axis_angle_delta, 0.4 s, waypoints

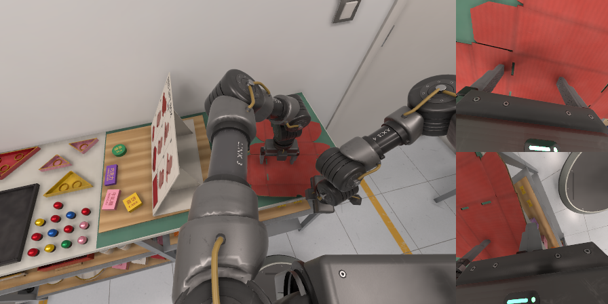R 373 -20 33, 22 -1 -97, -97 3 -22, 0. L 539 79 15, 1 0 -100, -3 -100 0, 109. Base. Camera 101 247 766, 54 3 -84, 0 -100 -3

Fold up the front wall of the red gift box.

right position: 2.3 0.1 1.7; rotation: 0.01 -1.00 0.01 12.2; gripper: 0.0
left position: -0.1 0.0 -1.6; rotation: 0.96 0.22 -0.15 2.0; gripper: 11.0
base: 0.0 0.0 0.0
